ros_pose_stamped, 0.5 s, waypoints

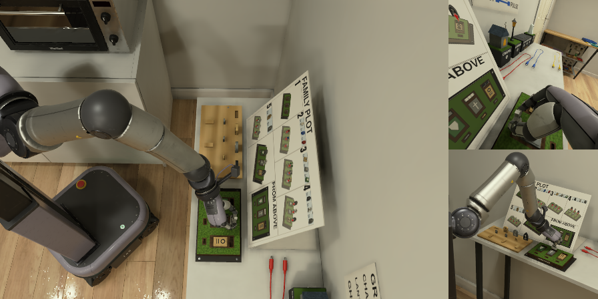R 288 -597 67, 40 -34 -85, -77 -62 -11, 11, tips 13 23 104, 13 54 105, 6 38 53, -8 35 47. Base. Camera 65 -764 1065, 32 30 -90, 68 -74 0
pose: {position: {x: 0.2878, y: -0.5967, z: 0.0673}, orientation: {x: 0.861, y: -0.428, z: 0.266, w: 0.066}}
gripper: {position: 0.0110}
thumb: {thumb_x: 0.0130, thumb_y: 0.0226, thumb_z: 0.1044}
index: {index_x: 0.0127, index_y: 0.0544, index_z: 0.1054}
middle: {middle_x: 0.0058, middle_y: 0.0381, middle_z: 0.0528}
ring: {ring_x: -0.0081, ring_y: 0.0355, ring_z: 0.0474}
base: {forward: 0.0000, left: 0.0000, turn_left: 0.000}

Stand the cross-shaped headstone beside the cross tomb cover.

pose: {position: {x: 0.2864, y: -0.5981, z: 0.0613}, orientation: {x: 0.863, y: -0.414, z: 0.279, w: 0.076}}
gripper: {position: 0.0000}
thumb: {thumb_x: 0.0138, thumb_y: 0.0336, thumb_z: 0.1011}
index: {index_x: 0.0146, index_y: 0.0437, index_z: 0.1021}
middle: {middle_x: 0.0058, middle_y: 0.0381, middle_z: 0.0527}
ring: {ring_x: -0.0081, ring_y: 0.0347, ring_z: 0.0481}
base: {forward: 0.0003, left: -0.0001, turn_left: 0.001}
